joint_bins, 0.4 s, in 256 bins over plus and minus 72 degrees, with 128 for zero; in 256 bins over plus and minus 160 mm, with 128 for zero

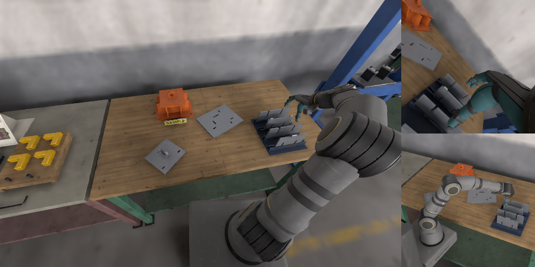R joints 54 26 13 89 39 44 -75, 498 -272 200, 9 1 -100, 98 15 9, 78, tips 13 -7 104, 20 81 106, 5 85 105. Torso joints 581. Base. Camera 14 154 696, 61 -3 -79, -5 -100 0

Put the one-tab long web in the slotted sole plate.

131 142 130 125 132 121 117 148 128 133 128 128 117 128 128 116 128 128 128 128 128
